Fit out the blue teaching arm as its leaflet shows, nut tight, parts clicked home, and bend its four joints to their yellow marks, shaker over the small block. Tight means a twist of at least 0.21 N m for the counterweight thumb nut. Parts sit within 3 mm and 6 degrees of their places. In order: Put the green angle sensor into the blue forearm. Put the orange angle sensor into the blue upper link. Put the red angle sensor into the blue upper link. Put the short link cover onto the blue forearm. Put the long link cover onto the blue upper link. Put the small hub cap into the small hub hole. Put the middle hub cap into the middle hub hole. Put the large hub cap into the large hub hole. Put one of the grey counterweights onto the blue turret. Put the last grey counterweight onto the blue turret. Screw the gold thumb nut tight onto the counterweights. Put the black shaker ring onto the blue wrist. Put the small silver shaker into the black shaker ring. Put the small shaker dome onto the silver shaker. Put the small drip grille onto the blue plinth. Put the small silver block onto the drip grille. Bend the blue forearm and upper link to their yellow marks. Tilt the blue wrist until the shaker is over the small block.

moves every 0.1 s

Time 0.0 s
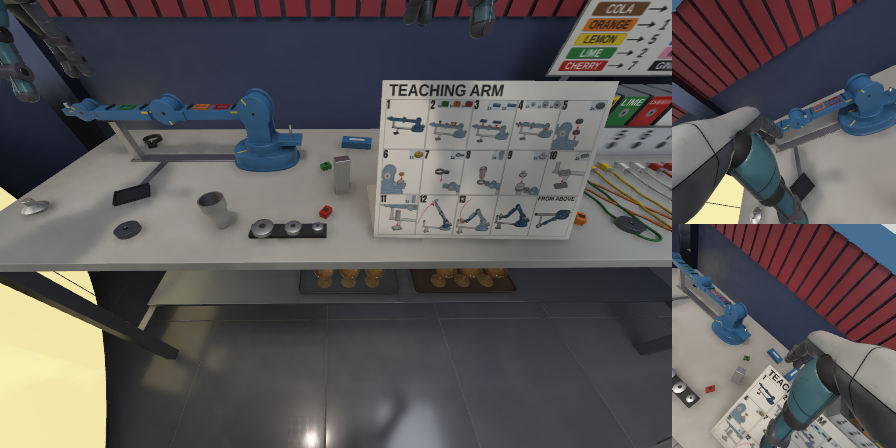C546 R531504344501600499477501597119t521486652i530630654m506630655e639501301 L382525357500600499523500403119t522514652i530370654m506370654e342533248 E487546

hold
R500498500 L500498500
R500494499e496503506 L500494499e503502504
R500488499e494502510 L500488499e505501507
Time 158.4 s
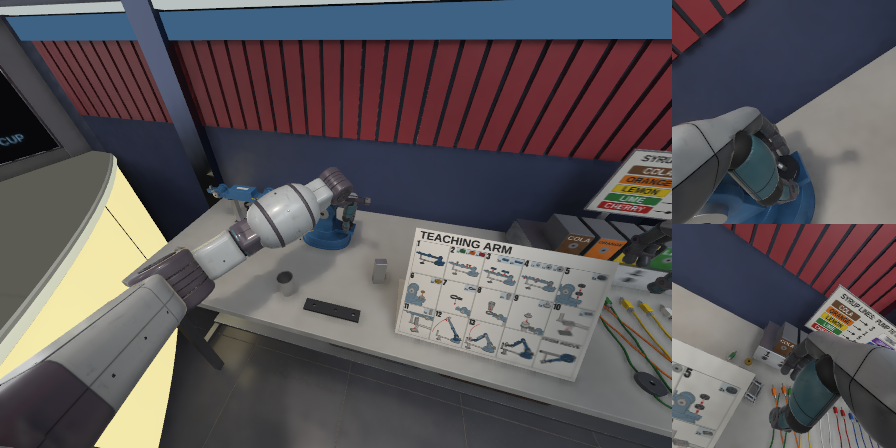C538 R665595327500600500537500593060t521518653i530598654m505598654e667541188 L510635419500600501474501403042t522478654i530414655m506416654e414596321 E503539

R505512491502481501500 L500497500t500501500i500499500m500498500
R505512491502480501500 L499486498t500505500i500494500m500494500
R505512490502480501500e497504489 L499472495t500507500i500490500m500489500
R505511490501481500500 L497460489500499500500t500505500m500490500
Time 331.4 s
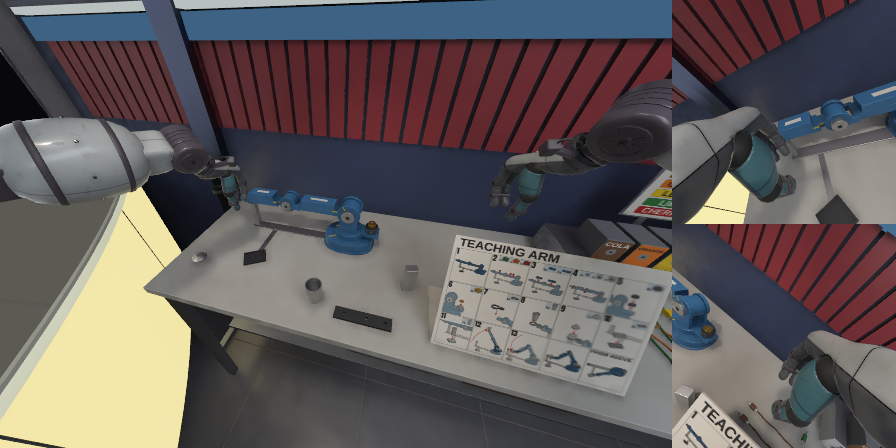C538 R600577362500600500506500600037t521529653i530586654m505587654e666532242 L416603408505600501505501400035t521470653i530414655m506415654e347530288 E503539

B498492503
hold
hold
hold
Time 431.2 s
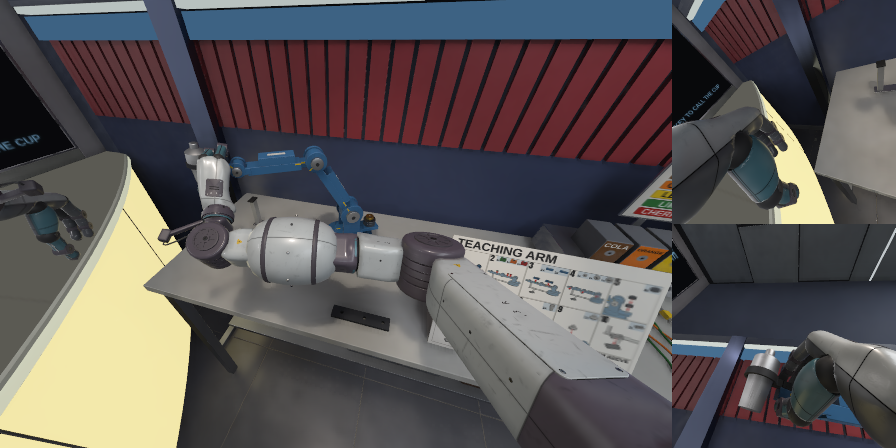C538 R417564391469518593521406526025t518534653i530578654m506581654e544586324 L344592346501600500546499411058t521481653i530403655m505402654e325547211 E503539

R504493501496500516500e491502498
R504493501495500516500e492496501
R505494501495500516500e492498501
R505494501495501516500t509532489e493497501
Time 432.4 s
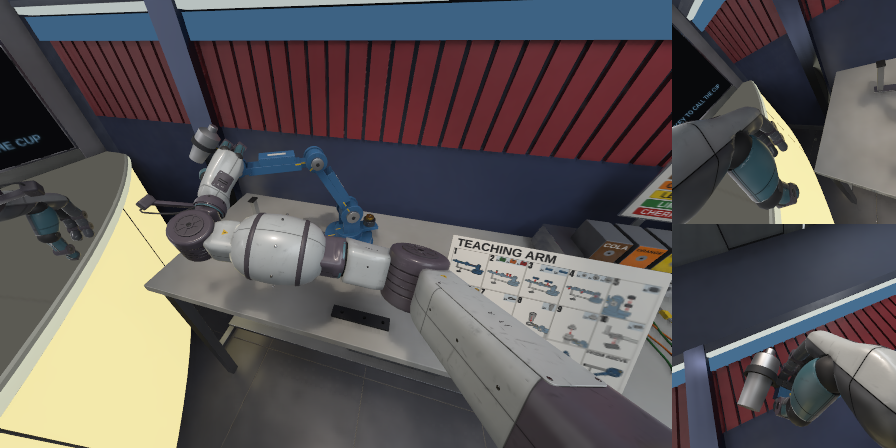C538 R421559393460512591566435538025t520534653i530578654m506581654e537591322 L344593346501600500546499411058t521481653i530403655m505402654e325547211 E503539

R500511500500501497500
R499517500501500493500
R499521500502499491500e508500501
R499525501502500489500e509499502
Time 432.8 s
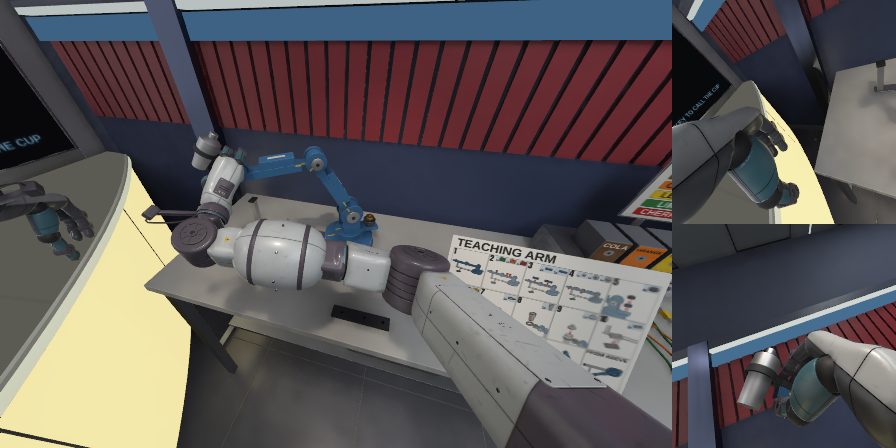C538 R421564393461513591561429536025t521534653i530579654m506581654e538592321 L344593346501600500546499411058t521481653i530403655m505402654e325547211 E503539

R500527501502500488500e509499501
R501530501503500487500e510501501
R502531502503500486500e511500501
R503534502503500485500e512501501
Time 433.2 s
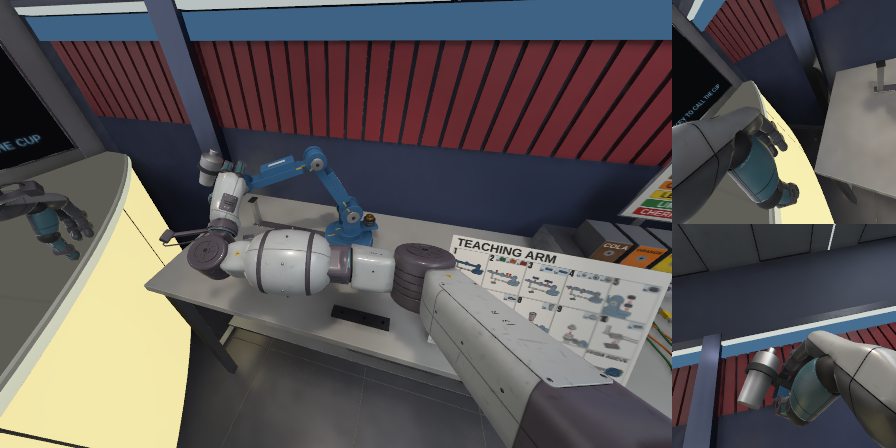C538 R421575393464515592547418532025t522535652i530579654m506581654e542591322 L344593346501600500546499411058t521481653i530403655m505402654e325547211 E503539

R505533503503500485500e514500501
R507534503503500484500e515499501
R508533504503500484500e515498501
R509532504503500484500e515498501
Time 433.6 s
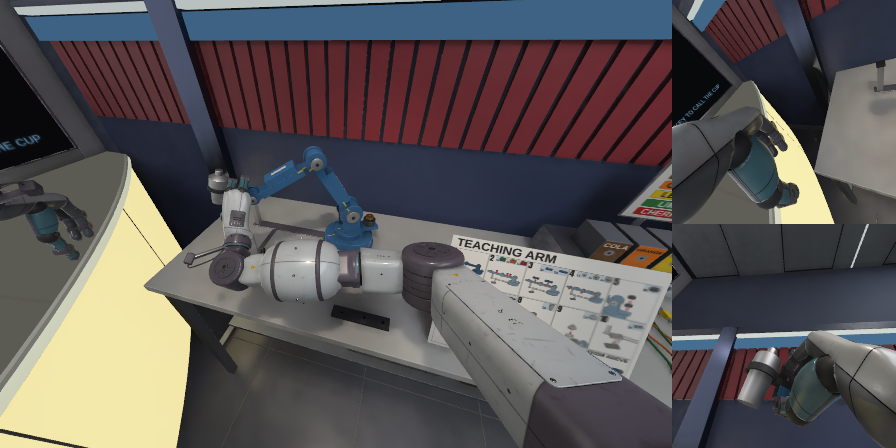C538 R424588393468517593528408526025t522535652i530579654m506581654e547591323 L344592346501600500546500411058t521481653i530403655m505402654e325547211 E503539

R510531504502500485500e515498501
R512530505502500486500e515498501
R512527505502500487500e515497501
R512524505502500488500e513497501
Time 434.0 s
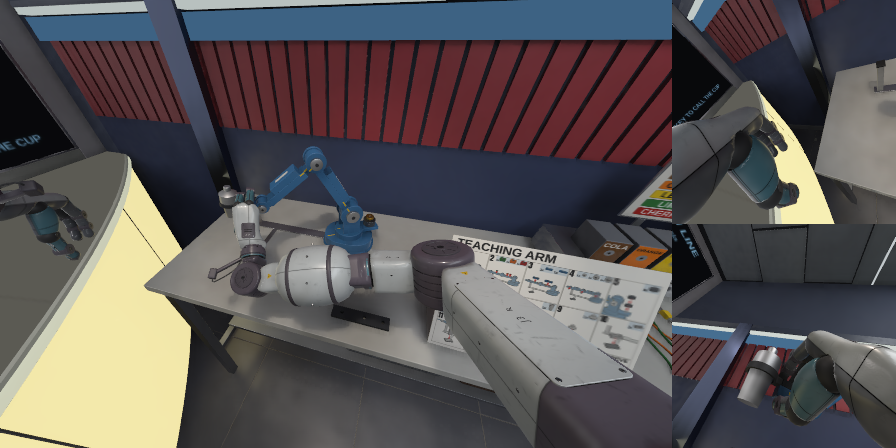C538 R428599395472518594509403521025t523535652i530580654m506581654e552590323 L344592346501600500546500411058t521481653i530403655m505402654e325547211 E503539

R511521504502500489500e512497501
R509517504501500491500e510497500
R508514503500500493500e508497500
R504507502500500496500e505498500
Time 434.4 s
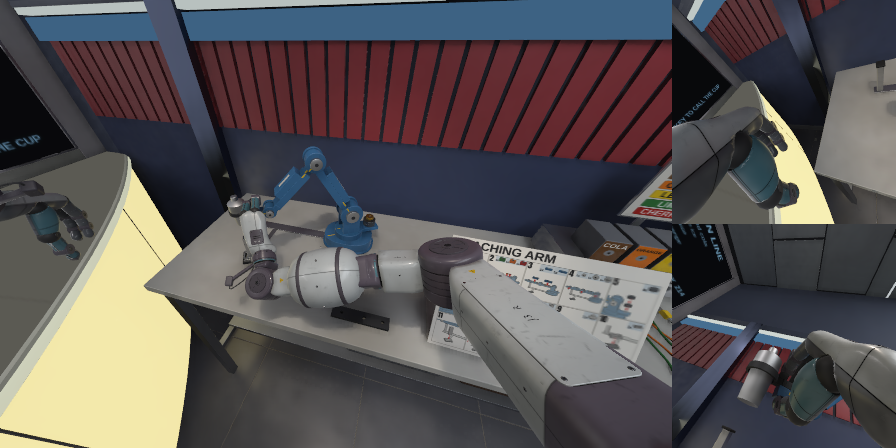C538 R432606396474519595496402518025t523535652i530580654m506581654e556589323 L344592346501600500546500411058t521481653i530403655m505402654e325547211 E503539

hold
R500502501t505530490i499481494
hold
hold
R501501501498500503500
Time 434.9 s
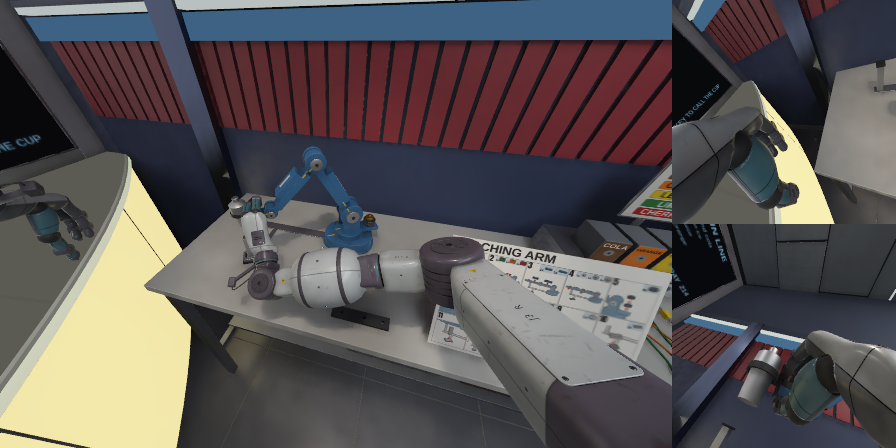C538 R432606396474519595495402518025t522535653i529580654m506581654e557589323 L344593346501600500546500411058t521481653i530403655m505402654e325547212 E503539

R501499501497500506500
R501497501497500509500
R501496501497500511500
R501496501497500510500
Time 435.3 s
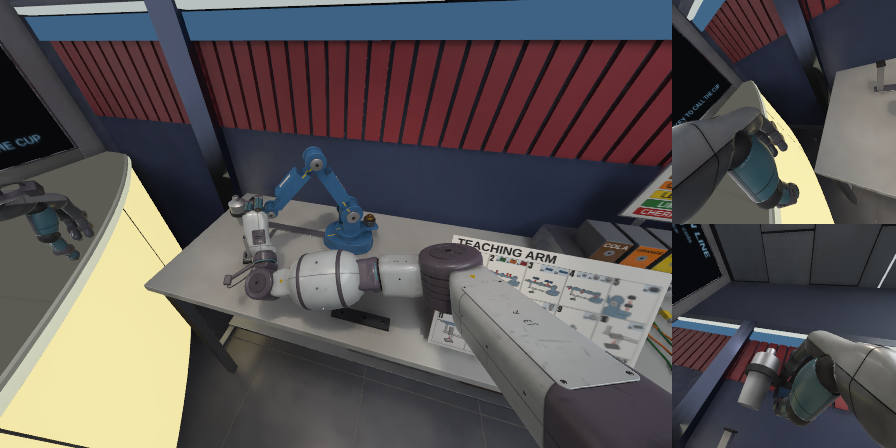C538 R432606396472519594506403522025t520534653i529578654m506581654e556592322 L344593346501600500546499411058t521481653i530403655m505402654e325547211 E503539

R502496501497501508500e497504499
R501498501499501503500
R500501501501501498500
R500503500501500495500
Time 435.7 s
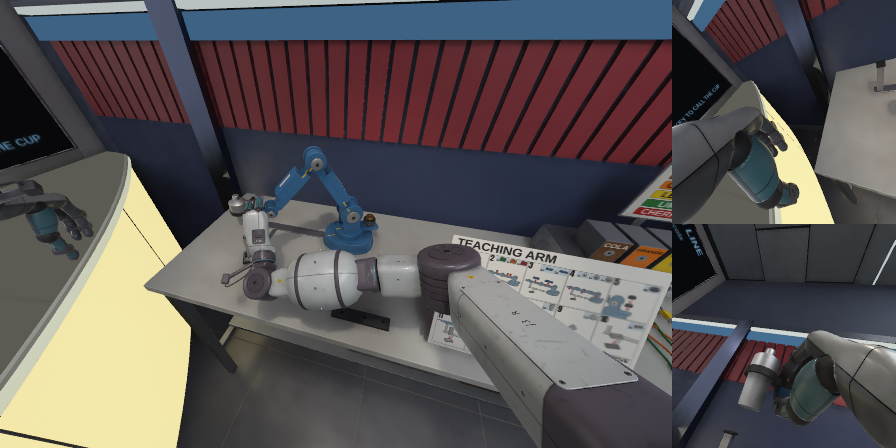C538 R432605396472518594508403521025t520534653i529578654m506581654e556592322 L344592346501600500546500411058t521481653i530403655m505402654e325547211 E503539

R499505500501500493500
R499506500501500493500
R499506500501500494500
hold
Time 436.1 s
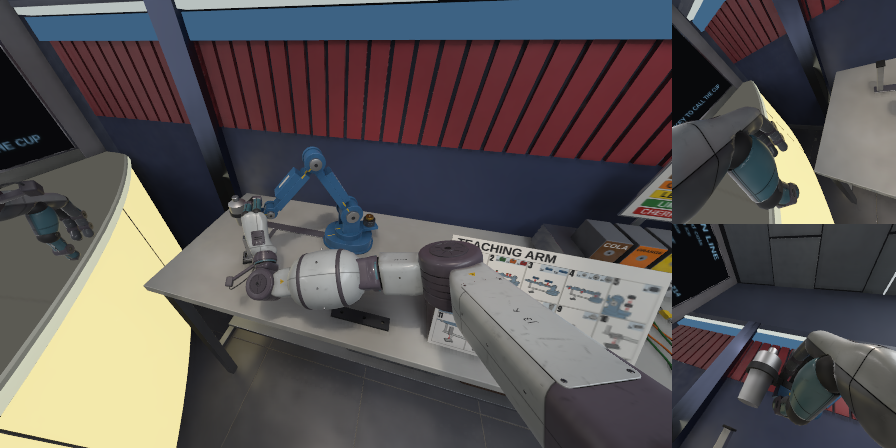C538 R432606396474518595499402519025t522535653i529580654m506581654e556590323 L344592346500600500546500411058t521481653i530403655m505402654e325547211 E503539

R499503501
hold
hold
R500500500500500500500
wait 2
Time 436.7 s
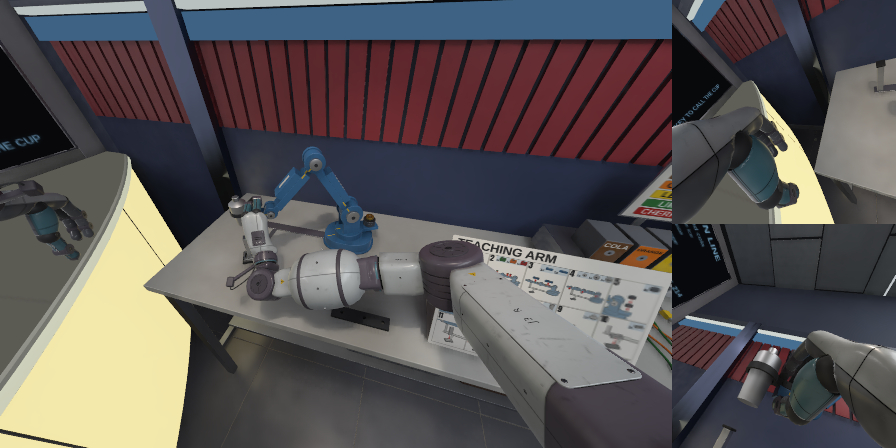C538 R432606396473518595499402518025t522535653i529580654m506581654e556590322 L344592346501600500546499411058t521481653i530403655m505402654e325547211 E503539

hold
R499501500t503519495i500489497m500493498
R499502500499500500500t500503500i500498500m500499500
Rt500499500i500501500m500501500
hold
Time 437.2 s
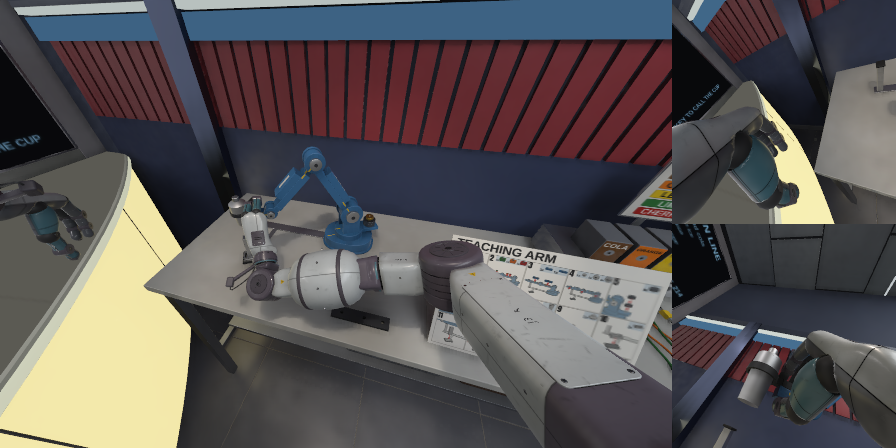C538 R432606396473519595499402519029t522533653i529582655m505583655e556590323 L344592346500600500546500411058t521481653i530403655m505402654e325547211 E503539

Rt501500499i500500499m500500499
Rt501499500i500500499m500500499
Rt501496500i500503500m500503500
Rt500492500i500508500m501508500
Ri501509500m501509500
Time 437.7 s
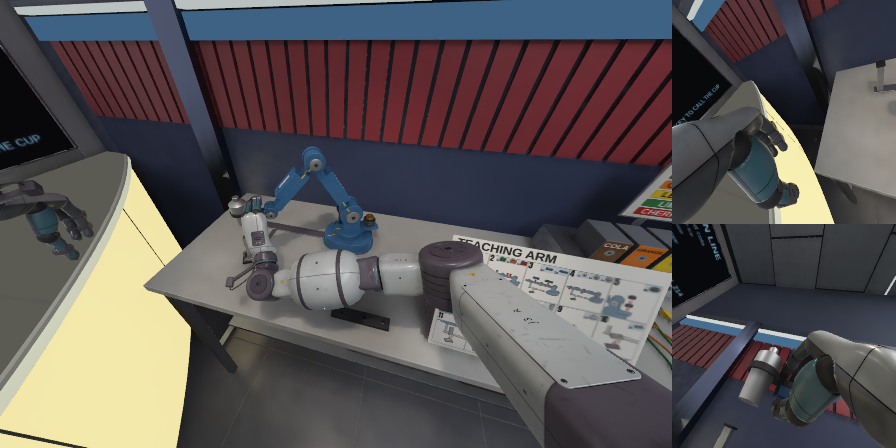C538 R432607396473519595499402519037t522529653i529586654m505587654e556591322 L344592346501600500546499411058t521481653i530403655m505402654e325547211 E503539

Rt499496500i501505500m500504500
R500500500t499499500
Ri500499500m500498500
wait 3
R500500499
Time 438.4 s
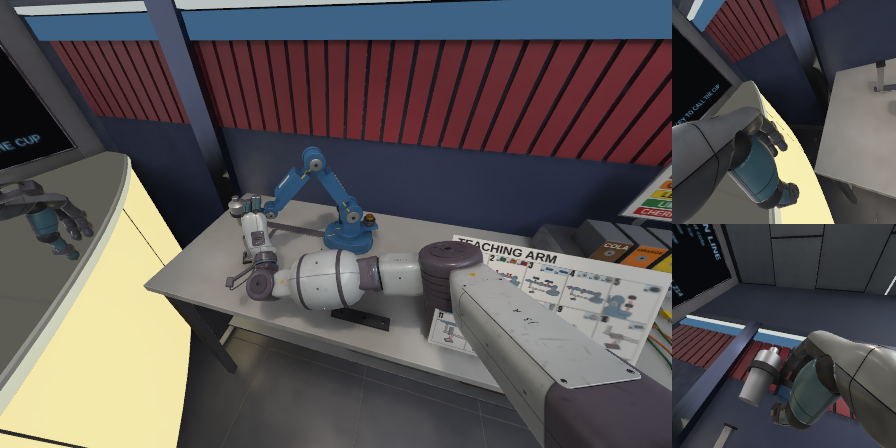C538 R432607396473519595499402519045t521525653i530590654m506590654e556591322 L344592346501600500546499411058t521481653i530403655m505402654e325547211 E503539

R501499495
R504497485
R507494473e513500499
R510489462e516499499
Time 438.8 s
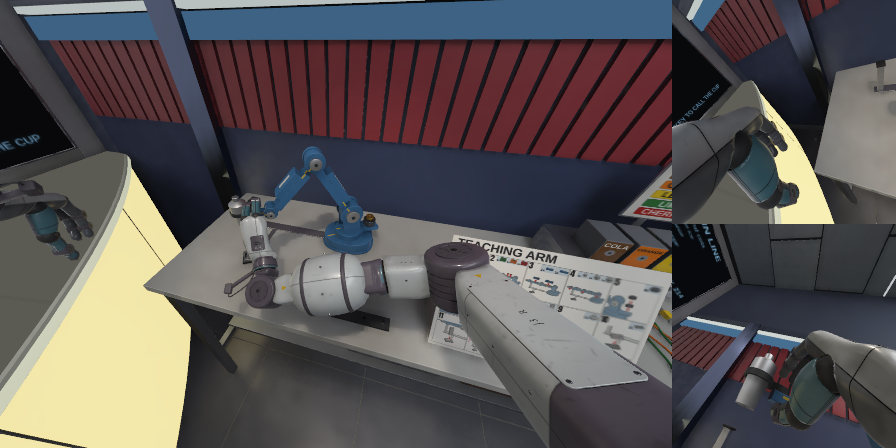C538 R434605388473519594498402519045t521525653i530590654m506590654e559591322 L344592346501600500546499411058t521481653i530403655m505402654e325547211 E503539

R511483457e517498499
R512478456e517497499
R511474458e515495500
R511472460e513494501 L500500500
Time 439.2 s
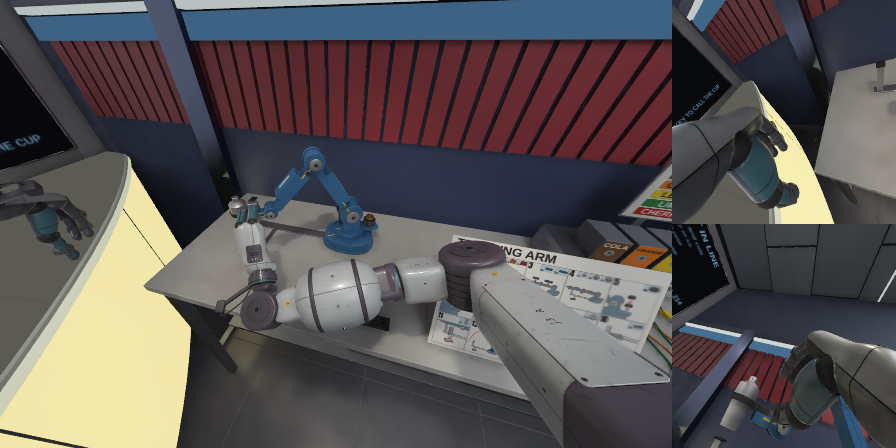C538 R439596370473519594498402520045t521525653i530590654m506590654e566590322 L344592346501600500546499411058t521481653i530403655m505402654e325547211 E503539

R509473462e509494501
R508476468500501500500e507495501
R506482476e504496501
R503491488
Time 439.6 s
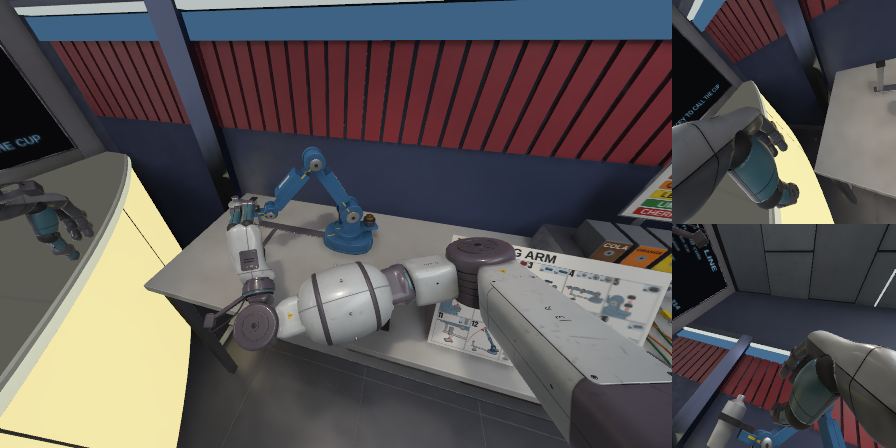C538 R442587358474520594498402520045t521525653i530590654m506590654e570588322 L344592346501600500546499411058t521481653i530403655m505402654e325547211 E503539

hold
hold
hold
hold
R500500499
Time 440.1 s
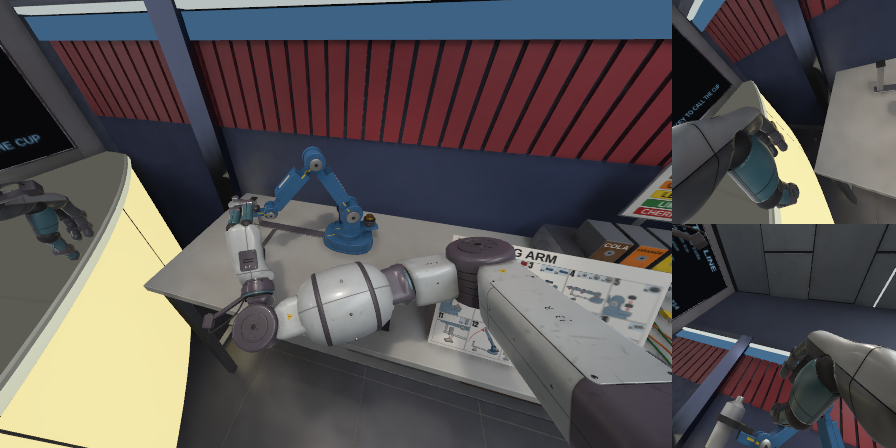C538 R442587358474519595499402520045t521525653i530590654m506590654e570588322 L344592346501600500546499411058t521481653i530403655m505402654e325547211 E503539

hold
hold
hold
hold
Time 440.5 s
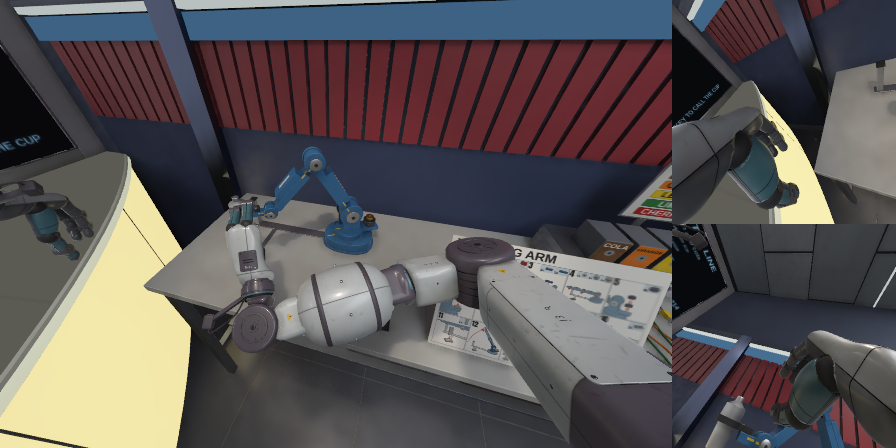C538 R442587358474519595499402520045t521525653i530590654m506590654e569588322 L344592346501600500546499411058t521481653i530403655m505402654e325547211 E503539

hold
hold
hold
hold
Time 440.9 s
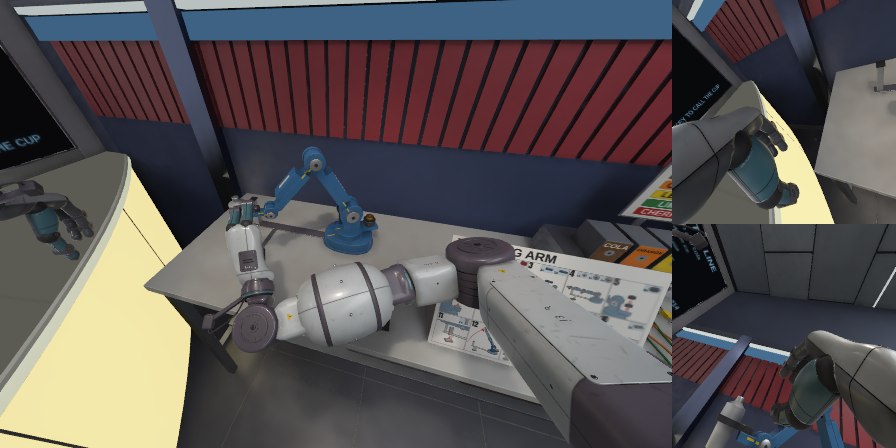C538 R442587358474519595499402520045t521525653i530590654m506590654e569588322 L344592346501600500546499411058t521481653i530403655m505402654e325547211 E503539

done
